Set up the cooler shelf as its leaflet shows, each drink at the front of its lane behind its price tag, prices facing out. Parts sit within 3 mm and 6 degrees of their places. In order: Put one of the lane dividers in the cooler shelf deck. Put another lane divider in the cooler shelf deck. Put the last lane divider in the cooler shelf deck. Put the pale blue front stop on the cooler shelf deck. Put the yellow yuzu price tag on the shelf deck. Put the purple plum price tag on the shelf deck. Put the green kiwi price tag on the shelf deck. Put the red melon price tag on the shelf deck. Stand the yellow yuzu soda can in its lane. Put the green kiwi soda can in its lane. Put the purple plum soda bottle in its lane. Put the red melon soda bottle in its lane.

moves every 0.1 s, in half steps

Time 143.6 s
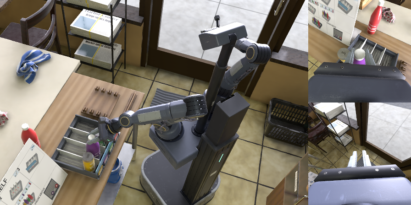C552 R598826649464557574590500544016e641763537 L445841455422561487483500599030e561770460

L503502501e498500501
L501500502e499502498
Le499502498
hold
hold
L500502500500500500540
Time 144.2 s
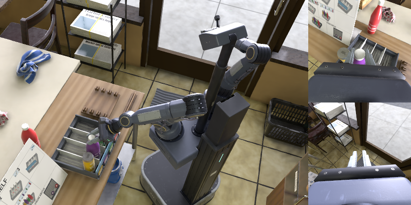C552 R598826649464557574590500544016e641763537 L445841455422561487483500599030e561770460

L500502500500500500540
L500502500500500500540
L500502500500500500540
L500502500500500500540
L500500500500500500530
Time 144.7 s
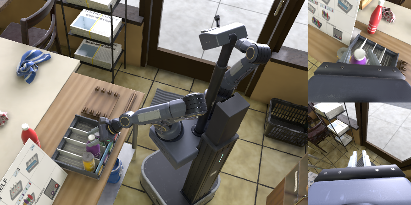C552 R598826649464557574590500544016e641763537 L445841455421560487483500599059e561770461

hold
hold
hold
hold
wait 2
L517482503
